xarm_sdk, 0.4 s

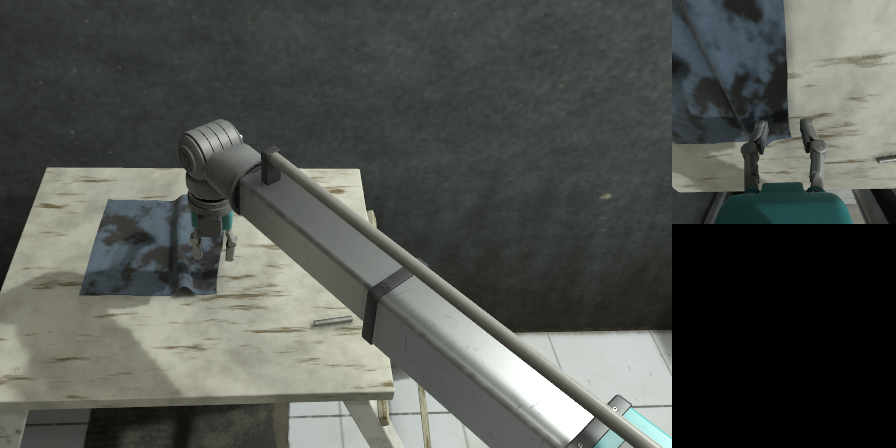R 774 569 760, 0 3 -100, -7 -100 -3, 36. Camera 5 486 1524, 73 -10 -67, -7 -100 6
arm.set_servo_cartesian([773.5, 569.5, 760.3, -178.0, 0.2, -3.8])
arm.set_gripper_position(435)

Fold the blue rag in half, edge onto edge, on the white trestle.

arm.set_servo_cartesian([773.6, 569.5, 730.1, -178.0, 0.2, -3.8])
